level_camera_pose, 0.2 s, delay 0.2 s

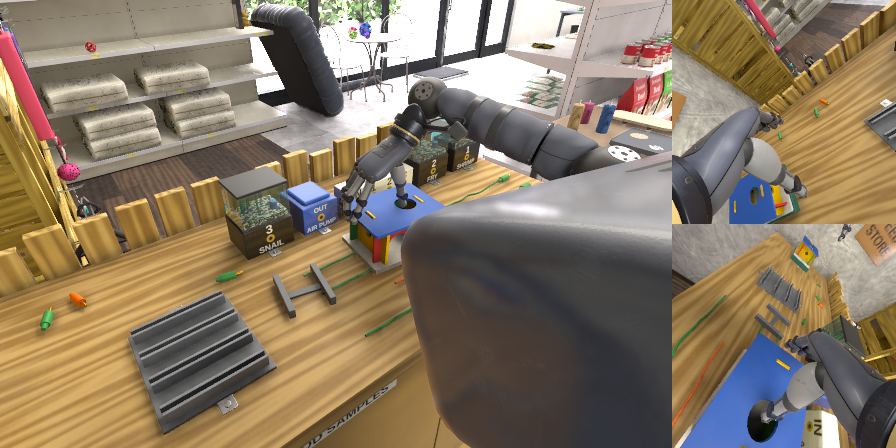R 70 405 652, -4 100 -1, -87 -3 -49, 96, tips 15 -12 123, 21 106 124, 4 106 125, -12 107 121, -27 103 103. L -452 250 282, 0 100 0, 57 0 -82, 96, tips 15 12 123, 21 -106 124, 4 -106 125, -13 -107 122, -28 -104 102. Camera 501, -2 56 83, 100 3 0
R517601413496600499413497451096t500500500i500500500m500500500r500500500l500500500 L387563321500600500557500418096t500500500i500500500m500500500r500500500l500500500

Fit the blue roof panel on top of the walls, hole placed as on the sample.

R518584406497600499413497451096i500501500l500502499
